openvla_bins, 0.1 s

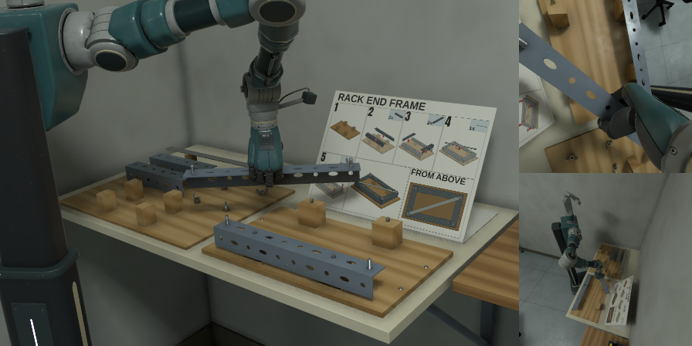R 36 6 1487, 7 54 84, 3 84 -54, 6, tips 16 35 123, 20 55 124, 3 56 124, -13 51 120, -27 60 109. Base. Camera 633, -7 -94 -34

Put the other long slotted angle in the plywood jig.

151 128 123 130 146 135 0 128 128 128 128 128 128 128 128 128 128 128 128 128 128 128 128 128 128
